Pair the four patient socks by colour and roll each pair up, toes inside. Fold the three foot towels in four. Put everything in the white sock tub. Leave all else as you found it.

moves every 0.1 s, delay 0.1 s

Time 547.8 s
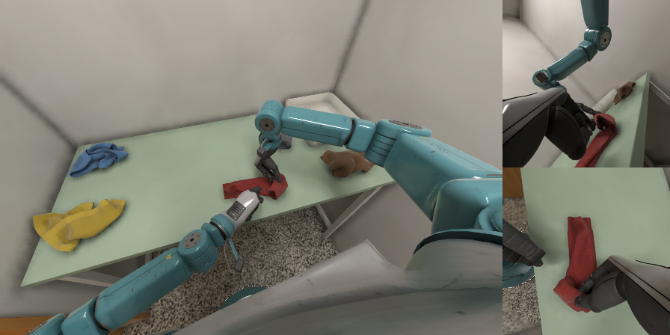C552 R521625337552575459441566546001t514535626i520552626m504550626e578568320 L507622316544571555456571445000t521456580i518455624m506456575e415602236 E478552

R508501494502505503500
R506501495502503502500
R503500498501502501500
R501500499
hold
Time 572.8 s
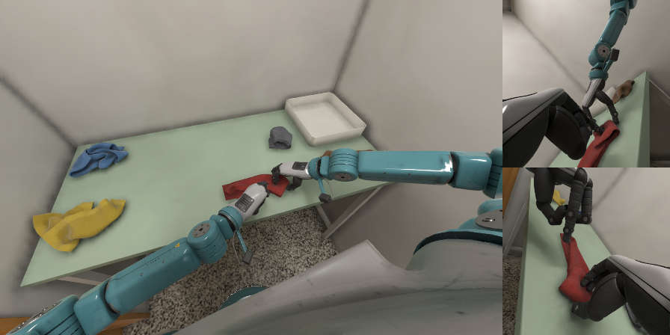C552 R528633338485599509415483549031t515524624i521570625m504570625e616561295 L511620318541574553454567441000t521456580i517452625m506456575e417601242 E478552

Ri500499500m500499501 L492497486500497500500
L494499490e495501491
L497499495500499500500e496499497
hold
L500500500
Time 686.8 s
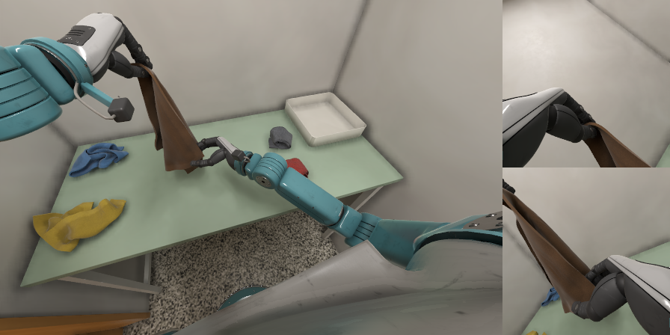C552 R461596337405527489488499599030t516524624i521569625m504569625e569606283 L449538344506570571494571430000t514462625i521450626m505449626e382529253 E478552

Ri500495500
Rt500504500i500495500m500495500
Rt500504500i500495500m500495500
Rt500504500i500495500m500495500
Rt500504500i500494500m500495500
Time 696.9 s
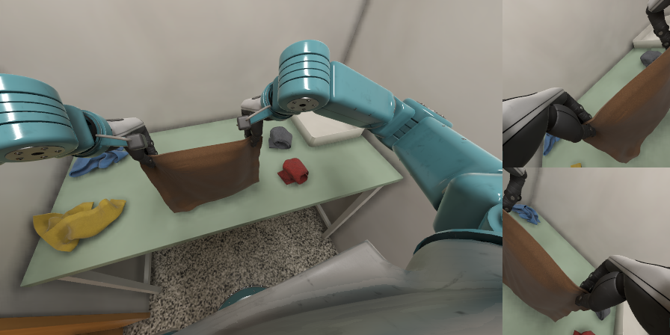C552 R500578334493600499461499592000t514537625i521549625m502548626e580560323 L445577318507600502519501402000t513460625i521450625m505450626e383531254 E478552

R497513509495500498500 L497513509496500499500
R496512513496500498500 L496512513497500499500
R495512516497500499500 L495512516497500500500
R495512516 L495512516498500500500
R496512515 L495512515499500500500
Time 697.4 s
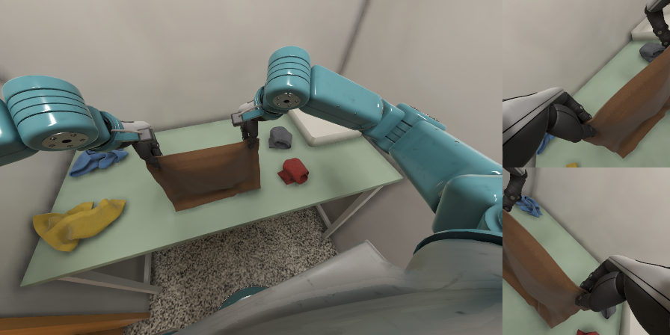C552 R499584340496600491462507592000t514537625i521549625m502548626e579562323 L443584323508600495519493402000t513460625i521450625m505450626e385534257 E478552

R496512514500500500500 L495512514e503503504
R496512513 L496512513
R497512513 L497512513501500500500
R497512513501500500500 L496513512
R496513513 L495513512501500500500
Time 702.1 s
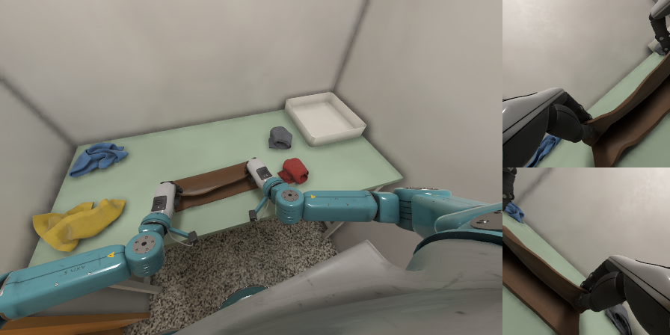C552 R498626344472581552468441574000t514536625i521549625m502548626e592591294 L443626324494581559516559421000t513460625i521450625m505450626e388577243 E478552

R502512495503501500500 L502512495
R501509496 L502510496502500501500
R500507497501500500500 L501506497
L500503498
hold
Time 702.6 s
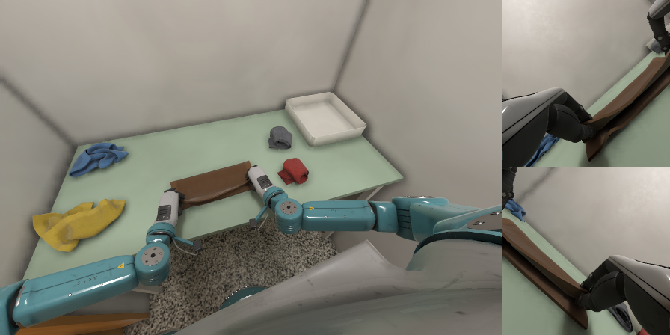C552 R499631342473579555469438572000t514536625i521549625m502548626e592594291 L443631322492578561515562423000t513460625i521450625m505450626e391581242 E478552

hold
Lt506465483
Rt504526489i498486493m502495496 Lt505475489i498514493m500506496
R500499500t502508496i500503499m502507499 L500499501t503495497i499498499m499495499
Rt501495499i500515501m501515500 Lt502509499i499487500m500487499
Rt501492500i499515500m501516501 Lt502512500i499484501m500488500
Rt500490500i499513499m501512500 Lt502513500i500487499m500490500
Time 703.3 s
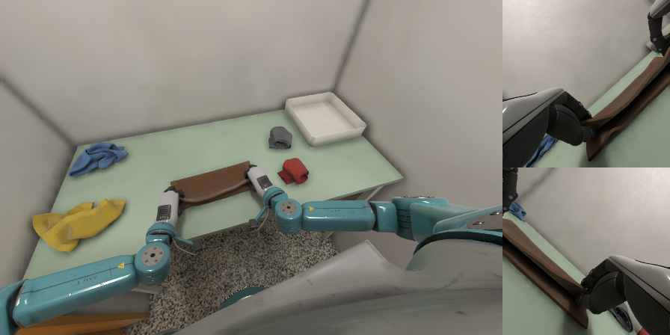C552 R499631342473579555469439572007t515536624i522558626m504558625e592594291 L443631322492578561515562423007t514463624i521442625m504441625e391581242 E478552

Rt500495500i500504499m501504500 Lt501506500i500495499m500497500
Lt500501500i500501500
Rm500499500
Ri500499501
R500499500t500501500 L500499500
hold
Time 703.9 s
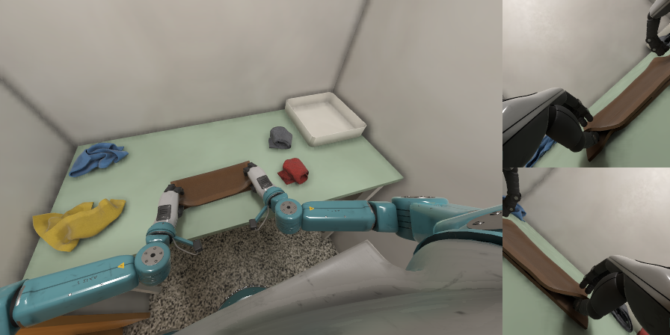C552 R499631342473579555469438572021t515529624i521565625m505565625e592594291 L443631322492578561515562423021t515471624i521436626m504435625e391581242 E478552

R500498501
L500499500
hold
L500499500
hold
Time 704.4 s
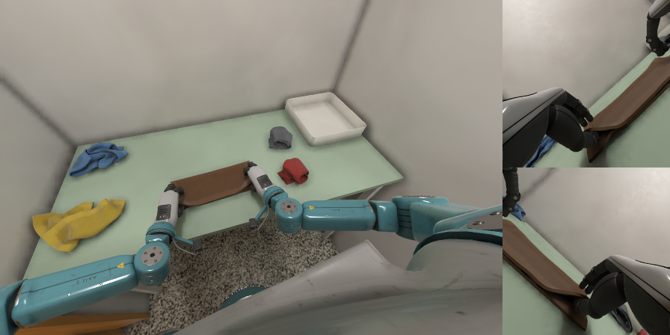C552 R499630342473579555469439572020t515530624i521564626m504565625e592594291 L443630322492578561515562423021t515471624i521436626m504435625e391580242 E478552

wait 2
R501499496 L501500496
R503499492 L502499491
R505499486e506498497 L503498485
R507498483e507497496 L504498482
R507496485 L503497484499500500500
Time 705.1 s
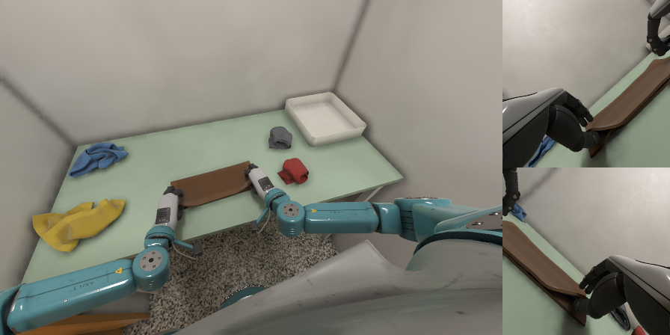C552 R500630339473579555469439572020t515530624i521564626m504565625e593593290 L444629319492578561515562423021t515471624i521436626m504435625e390581240 E478552

R506494488 L500495489499501500500
R504492492499500499500 L496491495497504500500
R504490495498500498500 L493488498495507500500e484479497
R504487497497499497500 L491485499493511501500
R504485498496498497500 L491483499492514501500
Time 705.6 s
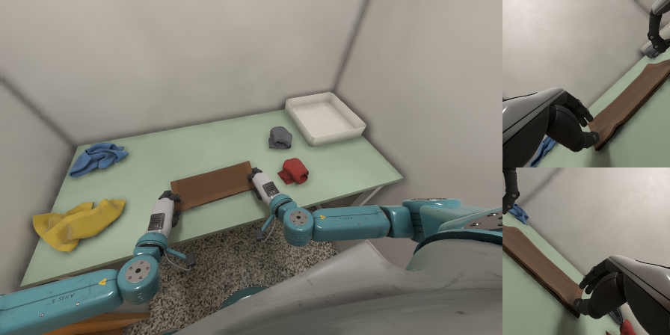C552 R503626334474580554468440573020t515530624i521564626m504565625e596592289 L443626313495581558511559420021t515471624i521436626m504435625e385577237 E478552

R504484499495498497500 L491482500491516501500
R504484500495498497500 L491484500490517501500
R504485501495498497500 L493487501491516501500
R504486501496498497500 L496490501492515501500
R504488502497498497500 L498492502493514502500e494472504
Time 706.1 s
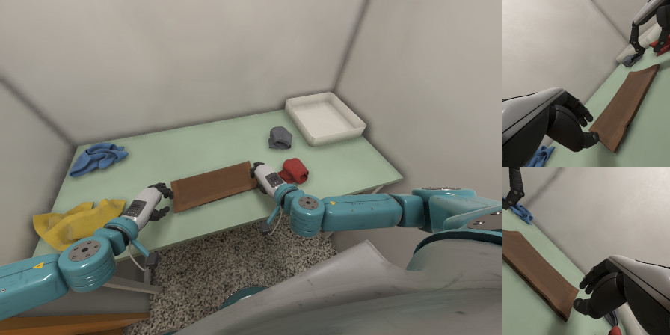C552 R505619333477585546462448577020t515530624i521564626m504565625e600587292 L439618313507589545486545412021t515471624i521436626m504435625e375559232 E478552

R504489502497498497500 L498494503493514502500
R504490502497497498500 L499496505493514502500
R505490502497497498500 L499496506494513503500
R505490502497497498500 L498496507494513503500
R505490502497497498500 L498496507494513503500
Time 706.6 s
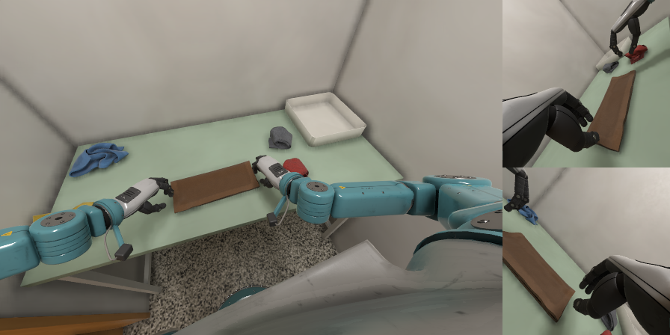C552 R507613333479589540456454577020t515530624i521564626m504565625e603581296 L439615314513594531462533414021t515471624i521436626m504435625e374545236 E478552

R505491503497497498500 L498497508494514503500
R506491503497497499500 L498497509494514504500
R506492502497497499500 L497497511495513504500
R506492503497497498500 L497497511495513504500
R507493503497497498500 L497498511495514504500
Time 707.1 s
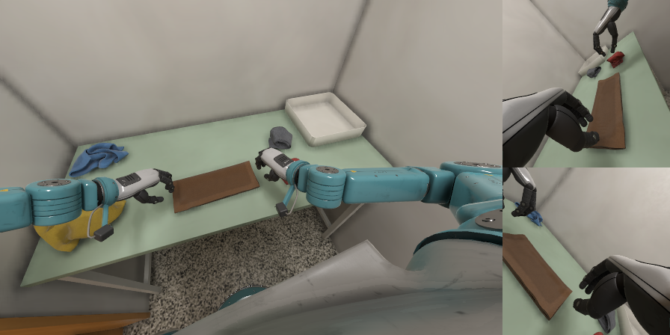C552 R510608334479592534451460577020t515530624i521564626m504565625e606574298 L438614318513598518440522423021t515471624i521436626m504435625e379529248 E478552

R507493503497496499500 L497498512495514504500
R507494502498496499500 L497499512495513504500e520486522
R506494502498497499500e508484501 L498499510496511504500e515495516
R504496501498498500500 L497501507497508504500e511499511
R503497501499498500500 L498500505498506503500e509500508
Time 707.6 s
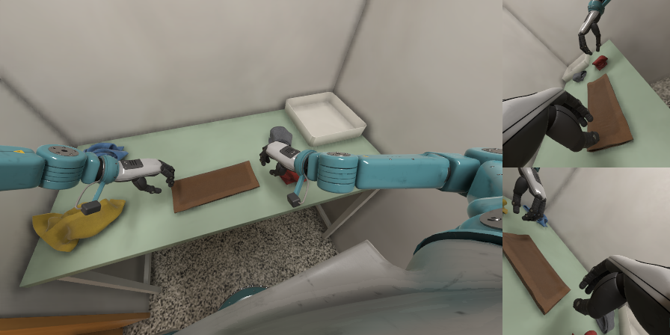C552 R512608334480594529445465575020t515530624i521564626m504565625e609569298 L434616322509599507422511438021t515471624i521436626m504435625e389522258 E478552

R502500501
hold
hold
hold
L502501502500502500500t500505501i500494500m500494501
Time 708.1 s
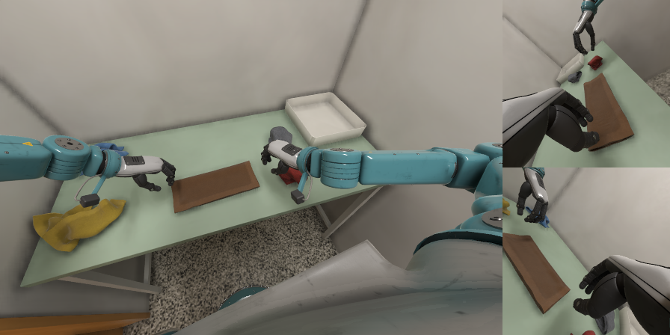C552 R515604336479594528443466575020t515530624i521564626m504565625e612563299 L435613325507600505418508443021t515471624i521436626m504435625e392519262 E478552

L504504504500505501500
L506507506499508502500t500505500e507510510
L508509507499510503500e508513511
L508512507498511503500e510516513
L508513507498511503500e510519513
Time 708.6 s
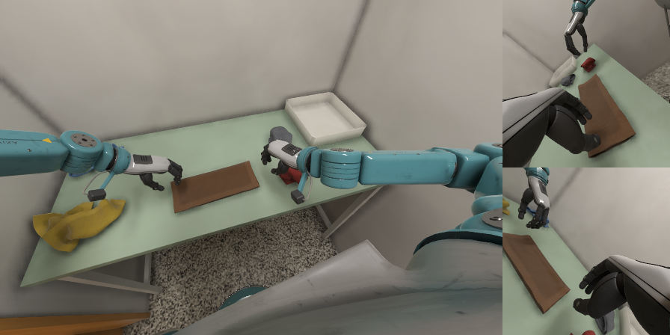C552 R515604336479594528443466575020t515530624i521564626m504565625e612563299 L438616327504600503412505453032t515477624i521430626m504430626e395522266 E478552

L508514506499510502500e508519510
L506514506500508502500e507518508
L505515504500506501500e505519506
L504515503499503501500e503519504
L504515502e501519502
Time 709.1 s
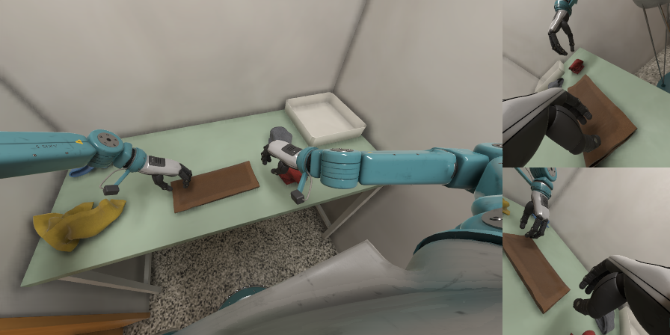C552 R515604336479594528443466575020t515530624i521564626m504565625e612563299 L441624330501600500406501467032t515477624i521430626m504430626e399532271 E478552

L503515502e500517500
L502515501501500500500e500516500
L501514500e501514501
L500510500e501510500
L500507500
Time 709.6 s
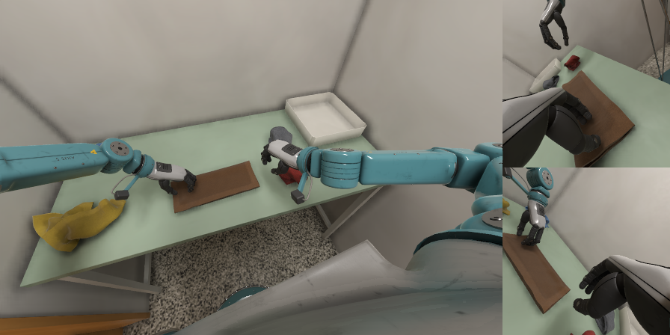C552 R515604336479594528443466575020t515530624i521564626m504565625e612563299 L442631330500600500405500467032t515477624i521430626m504430626e400541271 E478552

L500504500
hold
hold
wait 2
L500502500
L500503500
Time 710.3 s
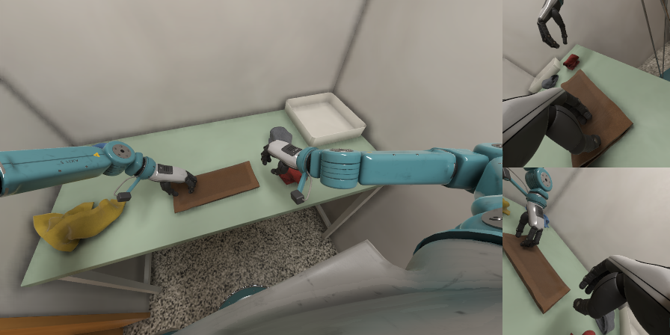C552 R515605336479594528443466575020t515530624i521564626m504565625e612563299 L442633331500600500405500467032t515477624i521430626m504430626e400543271 E478552

L501504500
L501504500
L500504500t500499500
Li500499500m500500499
hold
Lm500499500
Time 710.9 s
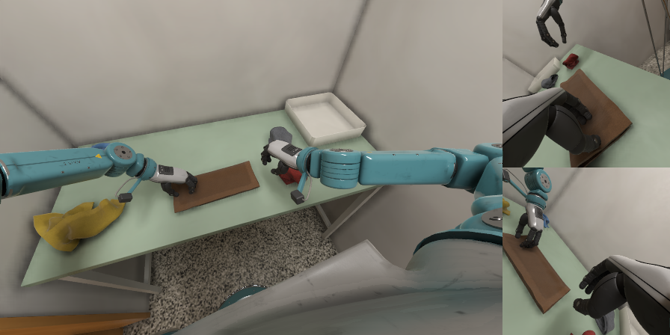C552 R515605336479594528443466575020t515530624i521564626m504565625e612563299 L442634331500600501405501467032t515477624i521431625m504430625e400544272 E478552

hold
L500503500i501498500
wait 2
Lt500495500i500504500m500504500
hold
L500504499t500495500m500504500
Lt500495500i500504500m500504500
L499503499t500495500i500504500m500504500
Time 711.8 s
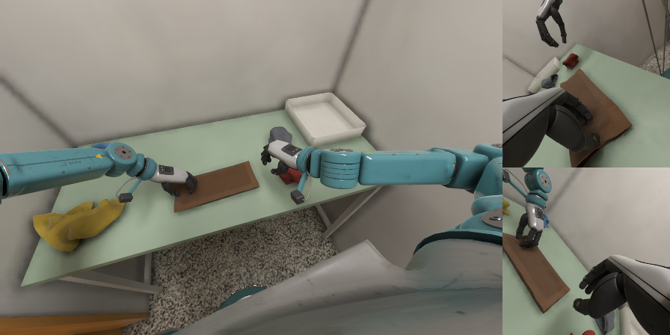C552 R515605336479594528443466575020t515530624i521564626m504565625e612563299 L443634331500600501406501467025t515473625i521434625m504434625e400544272 E478552

Lt500495500i500504500m500504500
Lt500494499i500504500m500504500
Lt500494499i500505500m500504500
Lt500494499i500505500m500504500
Lt501499500i500506500m500505500
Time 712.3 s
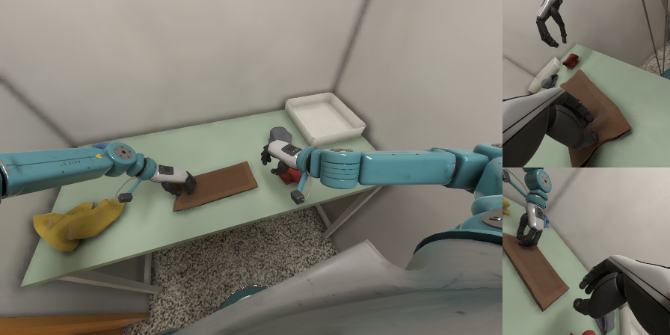C552 R515605336479594528443466575020t515530624i521564626m504565625e612563299 L442634331501600501405501467017t514470625i521438626m504438625e400544272 E478552

Lm500505500
Li500501499m500505500
Lm500506500
Lm500506499
Lt501492498i499505499m500503498
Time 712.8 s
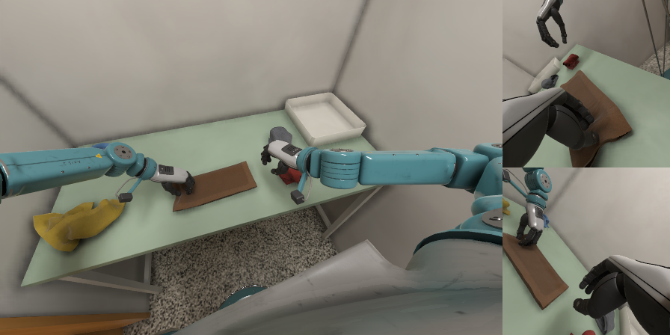C552 R514605336479594528443466575020t515530624i521564626m504565625e612563299 L443634331501600501405501467015t515471625i522440625m504443626e400544272 E478552

Lt502479493i499512496m500506496
Lt504469488i499519493m500509495
Lt505467486i499520491m500509496
Lt506471487
Lm501509496
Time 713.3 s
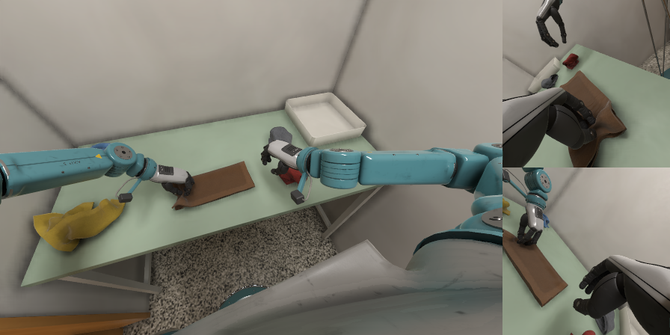C552 R515604336479594528443466575020t515530624i521564626m504565625e612563299 L442634331501600501405501467003t514465623i526448624m504446624e400544272 E478552

Lt505470487i493513494m501510496
L500504499
Li494514493m501511495
Lt506470486i497517492
Lt506469486m501512495
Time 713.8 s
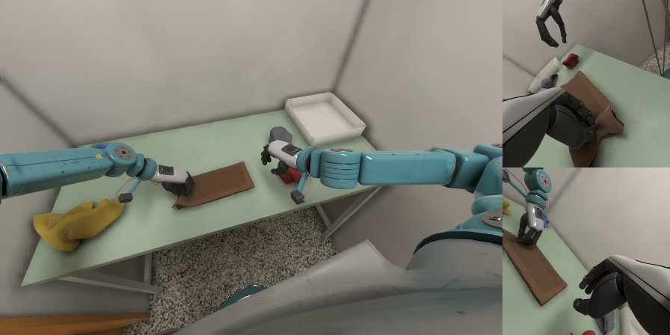C552 R515604336479594528443466575020t515530624i521564626m504565625e612563299 L442634331500600501406501467002t514464624i525448623m505446625e400544272 E478552

Li495516493
Li499517492
L499504500
Lm499512494
Lt506468485
L499504499
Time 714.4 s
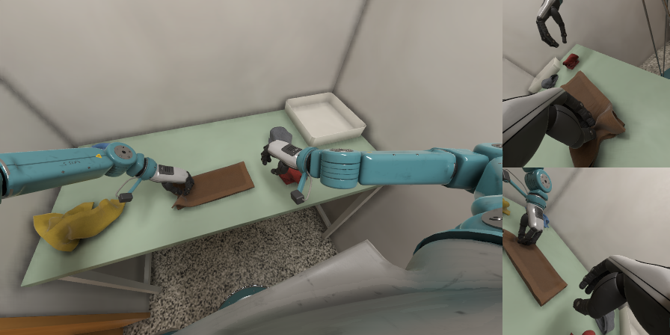C552 R515604336479594528443466575020t515530624i521564626m504565625e612563299 L443634331501600501406501467002t512465624i522449624m505446625e400544272 E478552

hold
hold
L500500500
L500499500
L500497500
L501494500499501500500
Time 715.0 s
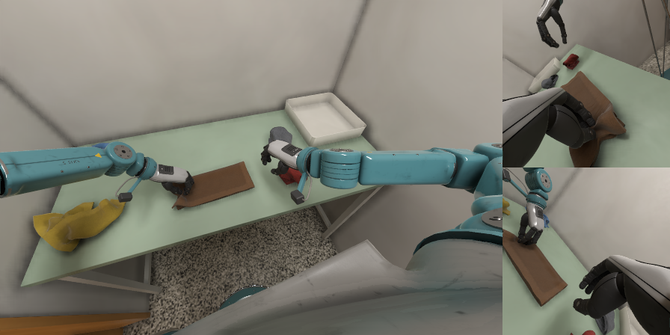C552 R515605336479594528443466575020t515530624i521564626m504565625e612563299 L443634331500600501405501467002t512465624i522449624m504447625e400543272 E478552

L502491501
L503489501
L504489501
L503490501500500501500
L504490502499500501500e501493500
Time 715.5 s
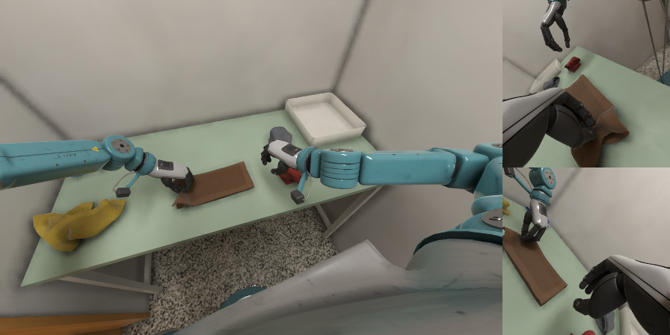C552 R515604336479594528443466575020t515530624i521564626m504565625e612563299 L444629331500600500405500468002t512465624i522449624m504447625e400540272 E478552

L505490502499500501500e501495501
L505490502499500502500e502493501
L506490502
L507490503499500502500t507467485
L507491502499500502500
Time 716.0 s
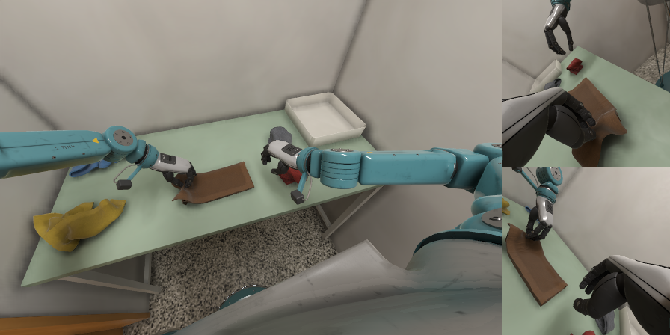C552 R515604336479594528443466575020t515530624i521564626m504565625e612563299 L447623332498600498405497468002t512465624i522449624m504447625e402536273 E478552

L507491503500500503500
L507493502
L505495502499500502500i498517492e504497502
L504497501e502500501
L502498501e500501500
